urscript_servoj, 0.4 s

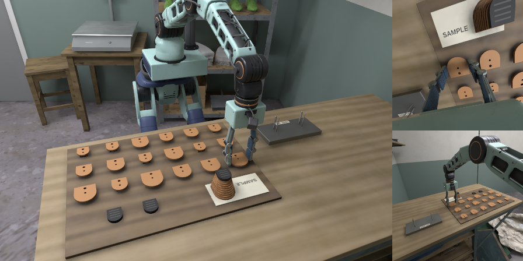R joints -4 59 -2 54 2 66 2, 693 38 858, 1 0 -100, 1 -100 0, 59. Torso joints 314. Base. Camera 1287 -323 1407, -78 29 -56, 33 94 2
servoj([-0.0742, 1.0297, -0.0348, 0.9473, 0.0307, 1.1552, 0.0365])
rq_move(146)
set_torso([0.314])
set_base([0.000, 0.000, 0.0000])

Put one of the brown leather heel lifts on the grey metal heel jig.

servoj([-0.0800, 0.9803, -0.0354, 0.9406, 0.0294, 1.2112, 0.0426])
rq_move(161)
